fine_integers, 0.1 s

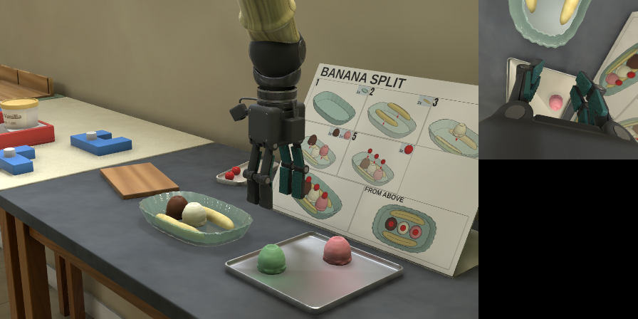R 701 -178 97, 0 0 -100, 99 13 0, 60. Base. Camera 60 -1048 467, 53 80 -28, 84 -55 -1
70071,-17792,9733,-20669,-23579,-6,6038,0,0,0

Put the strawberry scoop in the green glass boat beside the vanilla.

71940,-22601,9668,-20709,-23627,61,6038,19,0,0
